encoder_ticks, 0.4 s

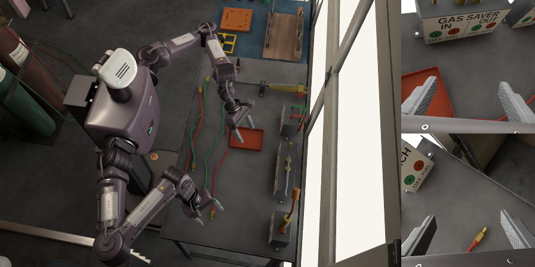R joints 122 73 -118 141 -83 -25 28, 418 -298 168, 51 -19 -84, -71 -65 -28, 86. L joints 74 49 -67 120 -70 -19 -48, 505 65 188, 46 -41 -79, -39 -89 23, 82. Torso joints 731. Base. Camera 528 -597 1493, -14 43 -89, 98 19 -7
3441,2877,707,3656,1100,1767,2369,86,2894,2609,1290,3416,1255,1830,1507,82,731,0,0,2048

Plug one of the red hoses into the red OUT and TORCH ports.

3437,2701,660,3626,1095,1824,2565,77,3000,2559,1147,3429,1178,1751,1798,77,732,0,0,2048
